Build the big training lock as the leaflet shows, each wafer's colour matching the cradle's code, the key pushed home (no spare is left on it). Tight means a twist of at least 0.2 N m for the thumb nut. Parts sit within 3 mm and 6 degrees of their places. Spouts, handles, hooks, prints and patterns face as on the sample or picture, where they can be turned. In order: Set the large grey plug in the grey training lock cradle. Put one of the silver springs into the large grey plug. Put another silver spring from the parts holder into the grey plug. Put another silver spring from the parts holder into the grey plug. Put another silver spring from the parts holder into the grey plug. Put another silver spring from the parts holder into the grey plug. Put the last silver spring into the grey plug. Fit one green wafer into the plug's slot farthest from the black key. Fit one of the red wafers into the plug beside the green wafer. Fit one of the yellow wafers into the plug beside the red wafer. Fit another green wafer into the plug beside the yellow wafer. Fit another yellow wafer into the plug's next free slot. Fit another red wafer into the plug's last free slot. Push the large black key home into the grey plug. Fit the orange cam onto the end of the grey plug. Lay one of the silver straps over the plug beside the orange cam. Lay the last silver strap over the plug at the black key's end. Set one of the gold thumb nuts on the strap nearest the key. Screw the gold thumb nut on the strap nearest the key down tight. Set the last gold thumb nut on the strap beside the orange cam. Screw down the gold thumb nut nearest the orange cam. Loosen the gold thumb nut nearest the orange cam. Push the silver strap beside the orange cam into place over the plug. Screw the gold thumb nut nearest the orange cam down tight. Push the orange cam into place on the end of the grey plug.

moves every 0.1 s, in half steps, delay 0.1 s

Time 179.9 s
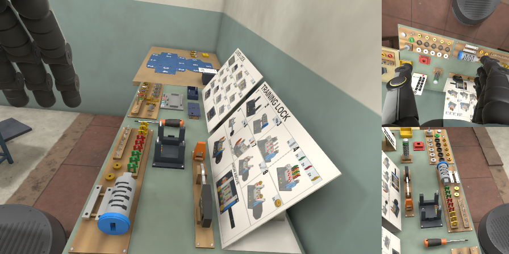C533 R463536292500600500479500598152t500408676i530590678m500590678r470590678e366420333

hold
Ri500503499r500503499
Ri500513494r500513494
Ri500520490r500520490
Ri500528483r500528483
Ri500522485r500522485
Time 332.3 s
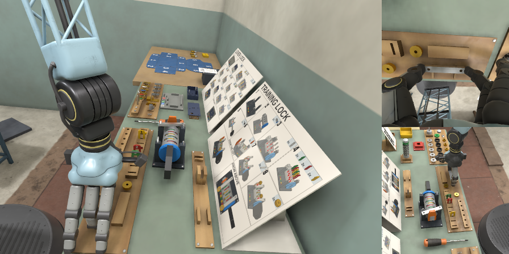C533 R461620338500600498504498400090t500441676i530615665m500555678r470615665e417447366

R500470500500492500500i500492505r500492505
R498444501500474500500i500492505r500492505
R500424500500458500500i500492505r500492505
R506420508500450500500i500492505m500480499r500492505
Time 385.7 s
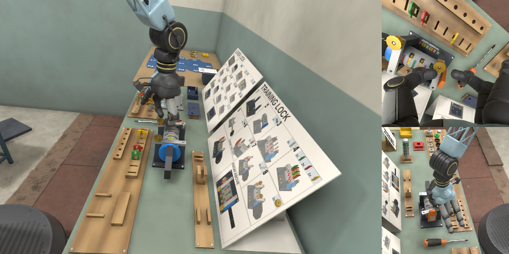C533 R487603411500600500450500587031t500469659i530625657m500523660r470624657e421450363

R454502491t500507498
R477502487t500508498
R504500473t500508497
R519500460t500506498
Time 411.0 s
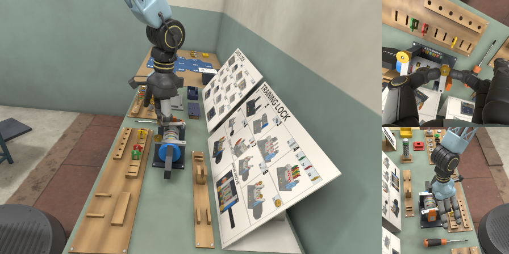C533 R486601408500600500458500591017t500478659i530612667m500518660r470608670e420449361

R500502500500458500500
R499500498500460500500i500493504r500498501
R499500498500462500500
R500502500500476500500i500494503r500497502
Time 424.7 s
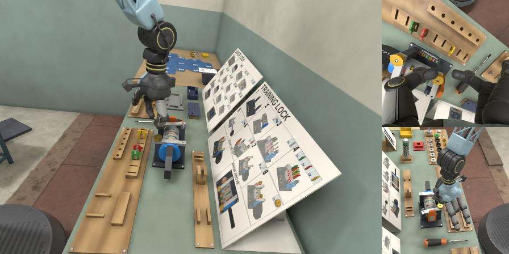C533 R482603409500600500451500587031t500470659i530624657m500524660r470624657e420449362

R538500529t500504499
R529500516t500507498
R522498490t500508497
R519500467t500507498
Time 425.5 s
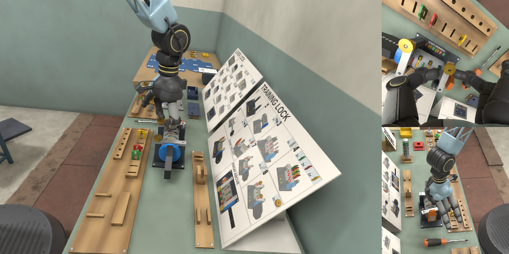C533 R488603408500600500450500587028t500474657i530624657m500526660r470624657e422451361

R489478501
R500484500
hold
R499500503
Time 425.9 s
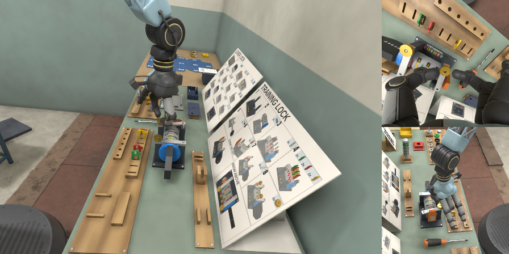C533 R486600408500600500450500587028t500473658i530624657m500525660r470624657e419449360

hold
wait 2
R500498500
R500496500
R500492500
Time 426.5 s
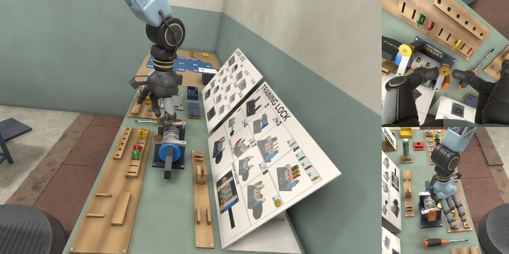C533 R486600408500600500450500587028t500473658i530624657m500525660r470624657e419448360

R502488499500496500500
R502488499500492500500
R502492499500490500500t500498500m500502500
R503496501500486500500t500494500m500505500
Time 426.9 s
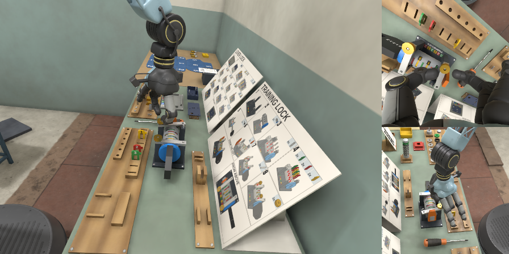C533 R487597408500600500446500584029t500473658i530624657m500525660r470624657e419448359

R505498502500480500500t500491500m500508500
R507498501500476500500t500489504m500510504
R505498502500472500500t500488509m500511509
R506496503500468500500t500489512m500508510
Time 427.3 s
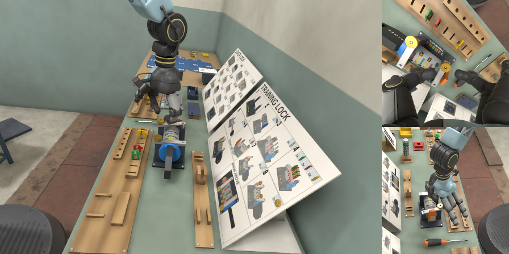C533 R488597408500600500434500575046t500464660i530624657m500534662r470624657e420449357

R508496502500468500500t500488514m500511514
R508498502500466500500t500489510m500512510
R508498502500466500500t500489506m500512506
R508496502500466500500t500489502m500511502
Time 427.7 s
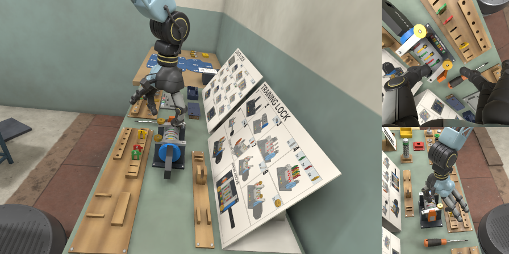C533 R489596409500600500417500556077t500449675i530624657m500549678r470624657e422451354

R507496501500466500500t500489500m500511500
R508498502500466500500t500489499m500511500
R508498502500466500500t500492499m500509500
R508496502500464500500m500505500
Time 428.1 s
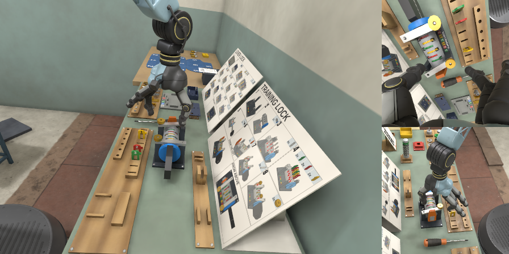C533 R491596410500600500404500529105t500435676i530624657m500563678r470624657e424453351

R507496501500466500500
R508498502500466500500
R507498501500466500500
R508496502500468500500
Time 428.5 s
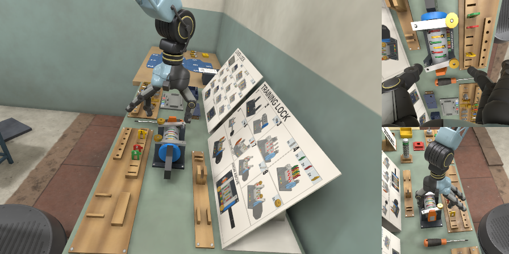C533 R493595410500600500400500505109t500433676i530624657m500565678r470624657e425455347

R507496501502472499500
R505498502502476499500
R503500501500480500500
R504500503500484500500
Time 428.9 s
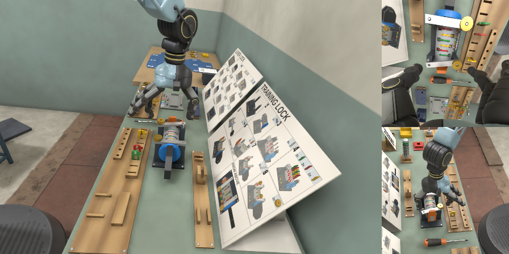C533 R494594410500600500401500485109t500433676i530624657m500565678r470624657e427457345

R504498503500488500500
R502498499500492500500
R500498500500494500500
R500500500
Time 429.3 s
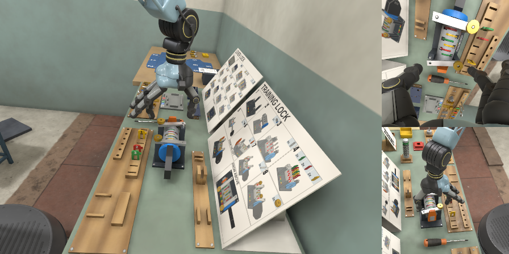C533 R495594410500600500403500476109t500433676i530624657m500565678r470624657e427458344

hold
hold
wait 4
R500508500
R499516498
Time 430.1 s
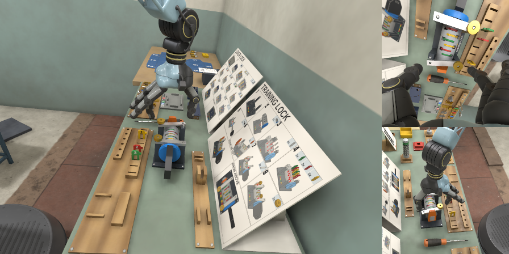C533 R495595410500600500403500475109t500433676i530624657m500565678r470624657e427458344

R500528496
R500534496
R499530498
R498520501
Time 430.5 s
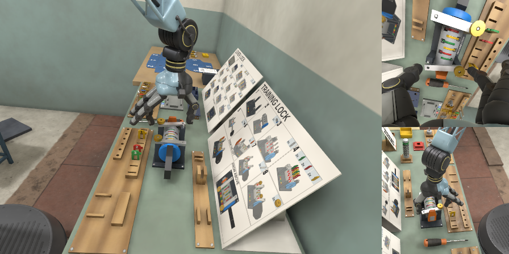C533 R495601410500600500403500475109t500433676i530624657m500565678r470624657e430461345

R496510500
R495506498
R494502497
R494500497
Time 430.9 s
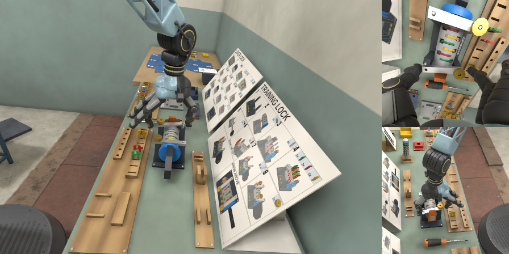C533 R494603410500600500403500475110t500432676i530624657m500565678r470624657e430462345

hold
hold
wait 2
R497498499t500503501
R497494499
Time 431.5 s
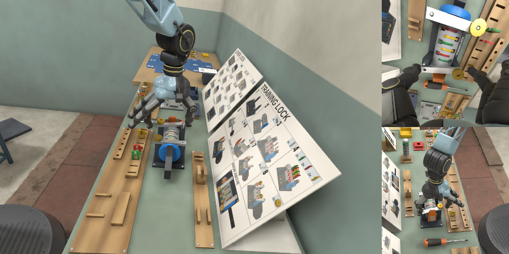C533 R493603409500600500403500475111t500431676i530624657m500565678r470624657e430461345

R497488499t500503500
R498486501t500504500
R498486501
R497488499t500505500
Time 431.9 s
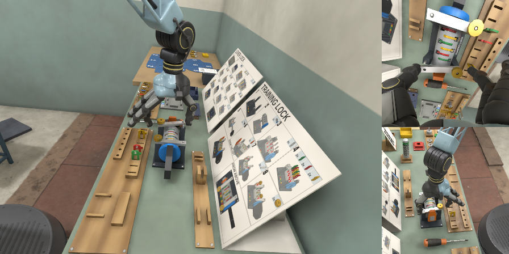C533 R493601409500600500403500475111t500431676i530624657m500565678r470624657e429460344

R497492499
R497496499
Rt500505501
hold
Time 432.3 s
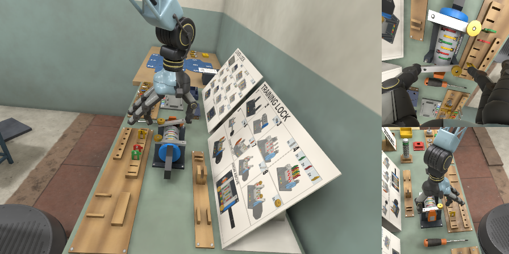C533 R493599409500600500403500475111t500431676i530624657m500565678r470624657e428459344

Rt500505501
hold
R497500499500506500500t500506501
R496500497500512500500
R496500497500516500500
R498500496500518500500
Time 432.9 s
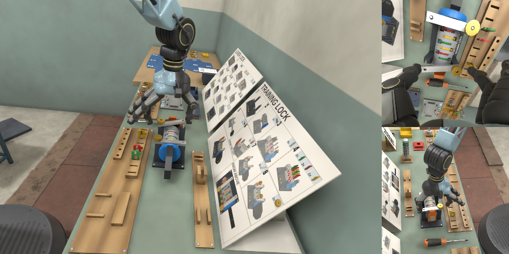C533 R493599409500600500402500481111t500431676i530624657m500565678r470624657e428458345

R497500495498516501500
R498500496498514501500
R496500497500512500500t500507501
R496498497500508500500t500507500
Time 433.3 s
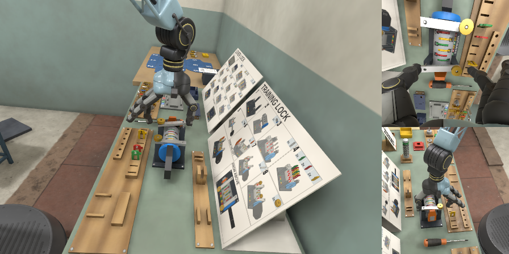C533 R493599408500600500400500493111t500431676i530624657m500565678r470624657e427458346

R496498497500504500500
hold
hold
R496502497
R496504497t500507501
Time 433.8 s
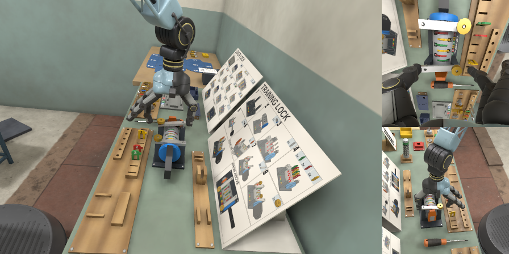C533 R493599408501600500400501495110t500432676i530624657m500565678r470624657e427457346

R496506497
R497508499
R497508499
R497508499
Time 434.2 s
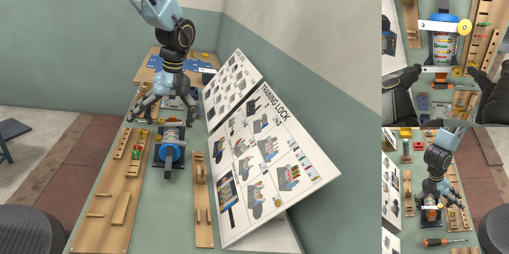C533 R494600408501600500400501495110t500432676i530624657m500565678r470624657e427458346

R497508499
R497510499
R497510499
R496510500
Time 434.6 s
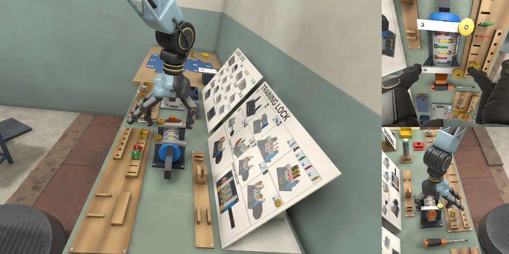C533 R494602407501600500400501495109t500432676i530624657m500565678r470624657e428459347

hold
hold
hold
R500502500
R504504500
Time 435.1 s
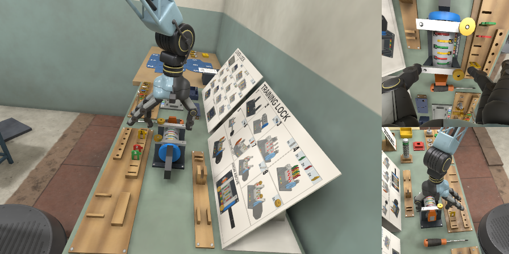C533 R494603407501600500400501495109t500433676i530624657m500565678r470624657e428459347

R507504501t500506500
R509502500
Rt500502500
Rt500499500
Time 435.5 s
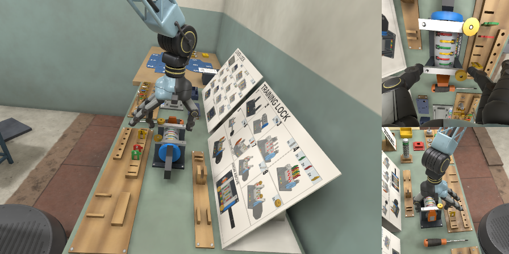C533 R496603407500600500400500495104t500438676i530624657m500565678r470624657e429461347

Rt500496500
R501498502t500495500
hold
hold
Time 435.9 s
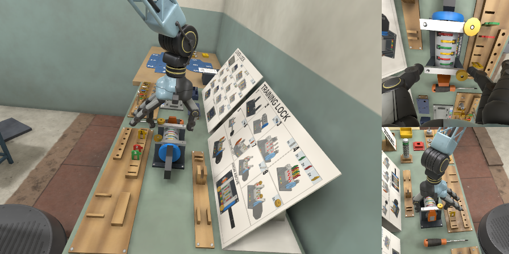C533 R496603408500600500400500495108t500434676i530624657m500565678r470624657e429461347

R497494499
R497486499
R498476501
R500472500
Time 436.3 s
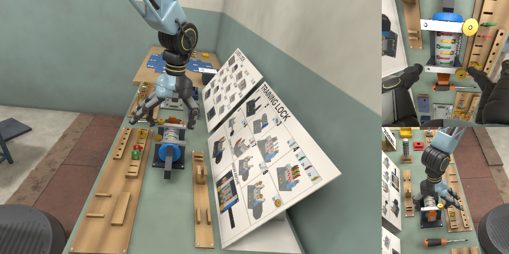C533 R495600408500600500400500495109t500433676i530624657m500565678r470624657e428459346

R500480500501502502500
R499490498501504502500
R501498497500506500500
R500496500500508500500
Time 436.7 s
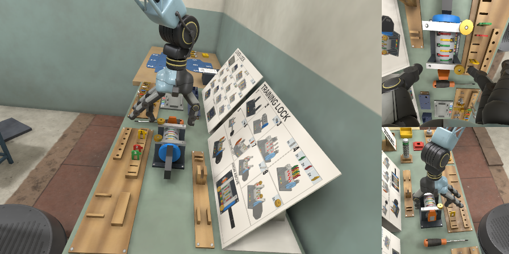C533 R495597407500600500400500498109t500433676i530624657m500565678r470624657e427458346

R500494500500512500500
R500494500500516500500
R498496501500518500500
R496494502500522500500
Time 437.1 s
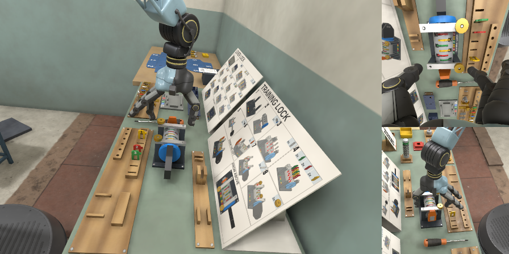C533 R495596408500600500400500509109t500433676i530624657m500565678r470624657e426456347

R496494500500526500500
R495496498500528500500
R493496499500528500500
R492498502500530500500t500503500m500499500
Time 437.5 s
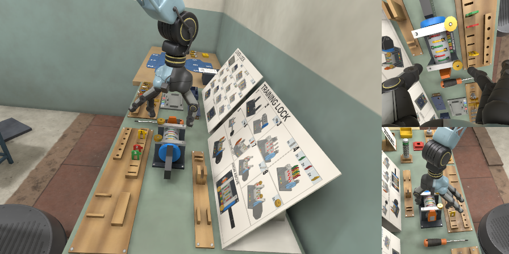C533 R494595408500600500405500530109t500433676i530624657m500565678r470624657e424454350

R489500501500530500500t500507500m500496500
R489502501500530500500t500510500m500492500
R488502499500532500500t500510500m500490500
R489502501500530500500m500489500
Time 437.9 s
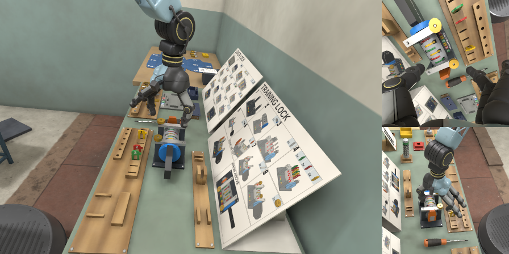C533 R492596408500600500415500552094t500441676i530624657m500558678r470624657e422451353

R488504502500530500500t500505500m500489500
R487504500500530500500t500505500m500488495
R488502499500530500500t500506500m500488490
R489502501500528500500t500507498m500489485
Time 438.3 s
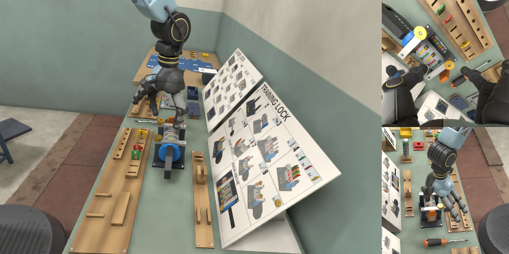C533 R489596408500600500429500570073t500447676i530624657m500543674r470624657e420449357

R489502501500526500500t500509493m500490486
R491502500500524500500t500510488m500491491
R491502500500520500500t500511485m500490497
R493502499500516500500t500511487m500494499
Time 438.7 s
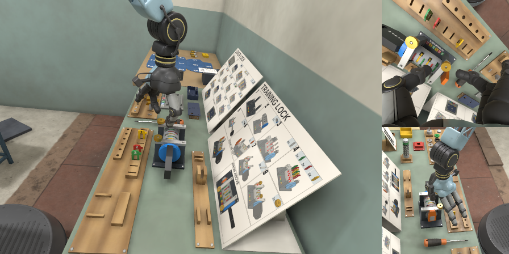C533 R487597408500600500443500582048t500459666i530624657m500530660r470624657e419448359

R496502500500512500500t500509492m500495500
R496504500500510500500t500506497m500497500
R496508500500506500500t500505500
R498510501500504500500t500504501
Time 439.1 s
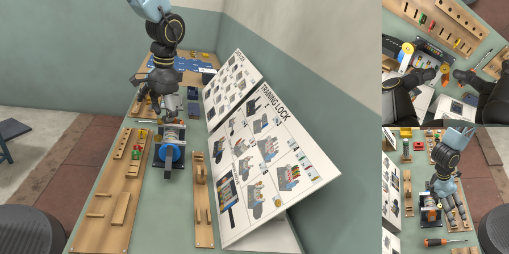C533 R486598408500600500450500586033t500469657i530624657m500525660r470624657e418447361

R500508500t500501502
Rt500500499i500498502m500495498r500498502
Rt500502500i500501500m500499500r500501500
R500500500t500502499i500500501m500498499r500500501
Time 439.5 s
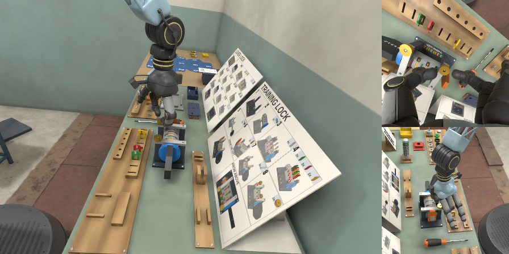C533 R486599408500600500450500587029t500471657i530624657m500523659r470624658e419448361

Rt500503501i500501499m500502501r500501499
hold
Rt500501500i500501499r500501499
hold
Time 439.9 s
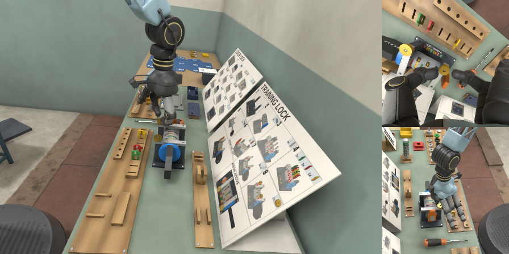C533 R486599408500600500450500587028t500473658i530622660m500524660r470625657e419448361

Ri500505496
Ri500503497
hold
hold
R500514500
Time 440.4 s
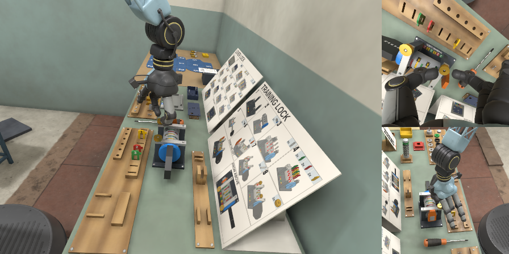C533 R486599408500600500450500587028t500473658i530625657m500524660r470625657e419448361

R501526497
R504522486
R511506478
R523498488500500500500
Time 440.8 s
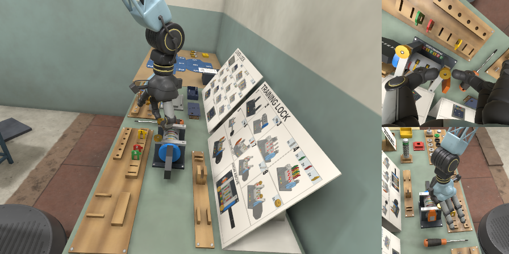C533 R487603406500600500450500587029t500473658i530625656m500526660r470625657e421450360

R531500504
R519500519m500493498
R497500529m500492497
R482498534
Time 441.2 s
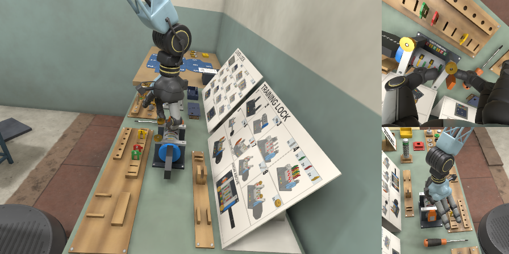C533 R491603408500600500450500587029t500473657i530625656m500525660r470625657e423452362

R477500528m500499500
R474500507m500502501
R466500487t500502500m500502501
R455502483t500505499
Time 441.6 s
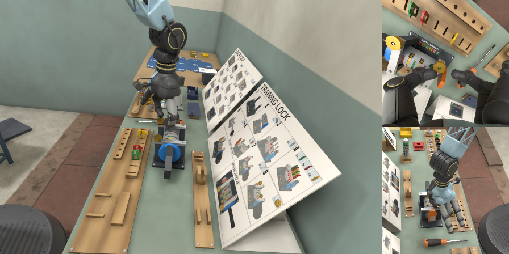C533 R486603411500600500450500587033t500468659i530625656m500524660r470625657e421450363

R454500491t500507498
R479500486t500509497
R505500470t500508497
R519500460t500506498
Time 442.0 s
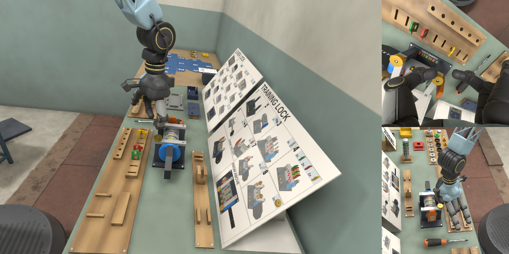C533 R481603408500600500450500587028t500473658i530625656m500524660r470625657e418447361

R524498464t500501500
R526498493t500498501
R530500518t500497501
R536500524
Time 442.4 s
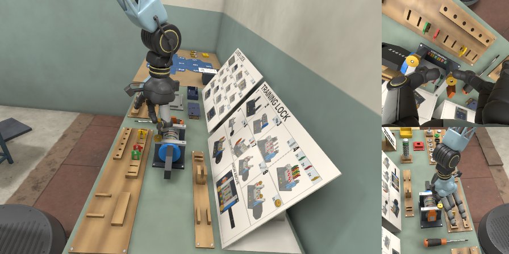C533 R485603403500600500450500587029t500475658i530625656m500528661r470625657e420450359

R540500520m500495498
R521500518m500493498
R497500529m500492497
R482500534m500494498
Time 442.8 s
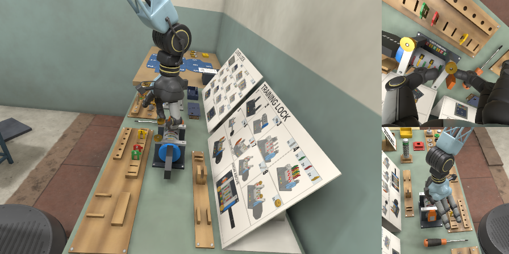C533 R490603409500600500450500587028t500473658i530625656m500524660r470625657e423452362

R478500530m500499500
R474500507m500502501
R466500487
R455502483t500504498
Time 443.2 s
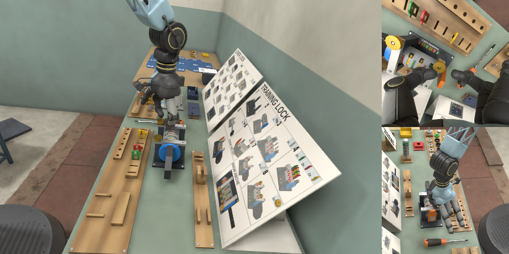C533 R487603411500600500450500587032t500468660i530625656m500523660r470625657e421450363

R454500491t500507497
R476500485t500508497
R503500471t500508497
R521500459t500506498
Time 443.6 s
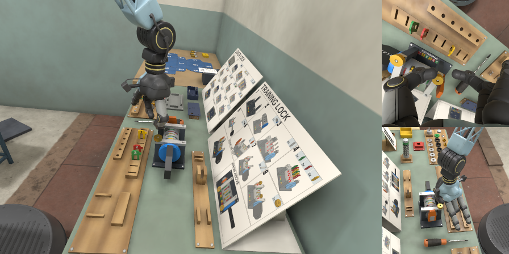C533 R480603408500600500450500587028t500473658i530625656m500524660r470625657e418447361

R526500464t500501500
R526500493t500498501
R528500519
R536500526
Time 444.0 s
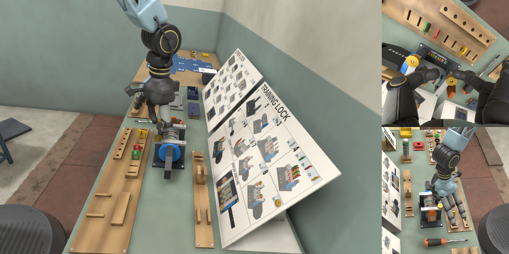C533 R485603403500600500450500587030t500475657i530625656m500528661r470625657e420450359

R539500518m500495498
R521500518m500493498
R497500529m500492497
R482500534m500494498
